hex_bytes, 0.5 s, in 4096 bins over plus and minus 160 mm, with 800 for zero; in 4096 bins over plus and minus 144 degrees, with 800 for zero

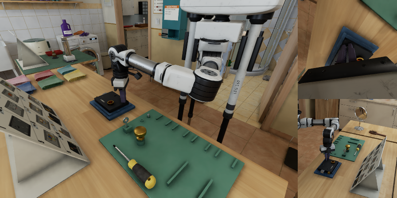R -127 384 623, 0 100 0, -7 0 -100, 8. Base. Camera 435, 0 52 85, 100 1 0

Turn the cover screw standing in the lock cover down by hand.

800800800800800802CA7800800800
